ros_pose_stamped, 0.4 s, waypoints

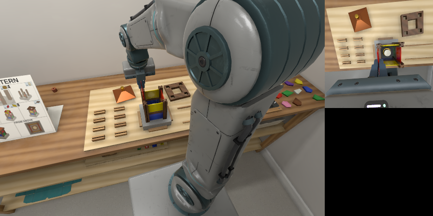R 460 82 261, 15 -1 -99, -5 -100 0, 3. Camera -5 128 682, 60 -18 -78, -29 -96 0
pose: {position: {x: 0.4596, y: 0.0817, z: 0.2608}, orientation: {x: 0.997, y: -0.025, z: 0.075, w: 0.001}}
gripper: {position: 0.0028}

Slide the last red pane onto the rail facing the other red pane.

pose: {position: {x: 0.4603, y: 0.0792, z: 0.2493}, orientation: {x: 0.997, y: -0.031, z: 0.076, w: 0.002}}
gripper: {position: 0.0000}
